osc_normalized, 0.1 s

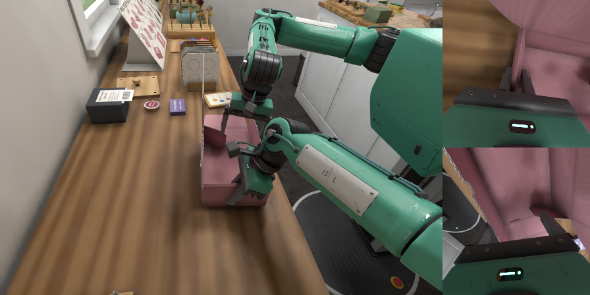R 571 -91 868, 14 -3 -99, 96 -23 14, 103. L 636 98 832, 46 -5 -89, -11 -99 0, 21. Base. Camera 740 443 1310, -15 -73 -67, -99 16 5

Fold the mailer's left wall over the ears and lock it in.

[0.000, 0.000, 0.000, 0.000, 0.000, 0.000, -0.87, 0.005, 0.016, 0.010, -0.002, -0.004, -0.005, 0.80, 0.000, 0.000, 0.000]
